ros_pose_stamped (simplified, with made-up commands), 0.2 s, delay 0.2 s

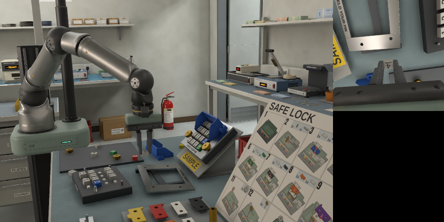R 573 358 64, 0 0 -100, -7 -100 0, 20. Base. Camera 1634 120 428, -94 28 -21, 29 96 -3
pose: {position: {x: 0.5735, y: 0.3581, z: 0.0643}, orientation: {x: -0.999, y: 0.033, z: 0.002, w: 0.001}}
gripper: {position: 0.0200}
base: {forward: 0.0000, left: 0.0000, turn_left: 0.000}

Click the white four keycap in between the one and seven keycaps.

pose: {position: {x: 0.6013, y: 0.2798, z: 0.0667}, orientation: {x: -0.924, y: 0.382, z: 0.000, w: 0.001}}
gripper: {position: 0.0090}
base: {forward: 0.0000, left: 0.0002, turn_left: 0.000}
